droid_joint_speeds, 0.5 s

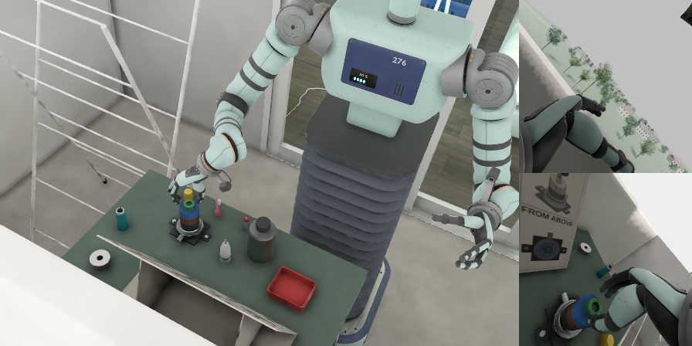R joints 15 28 -14 111 50 -144 135, 421 -336 127, 0 0 -100, 42 -91 0, 39, tips 13 13 105, 20 65 105, 5 65 105. L joints 5 20 11 131 45 -44 101, 475 260 406, 64 -75 14, -76 -65 -1, 81, tips 13 10 103, 18 -89 104, 3 -89 105. Torso joints 346. Base. Camera 1198 174 1188, -64 -27 -72, -44 90 6

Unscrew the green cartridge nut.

[-0.02, 0.06, -0.09, -0.07, -0.09, 0.19, -0.02, 0.72, 0.000, 0.010, 0.000, 0.000, -0.013, 0.000, 0.000, -0.014, 0.000, 0.00, 0.00, 0.00, 0.00, 0.00, 0.00, 0.00, 0.00, 0.000, 0.000, 0.000, 0.000, 0.000, 0.000, 0.000, 0.000, 0.000, 0.000, 0.000, 0.000, 0.000]
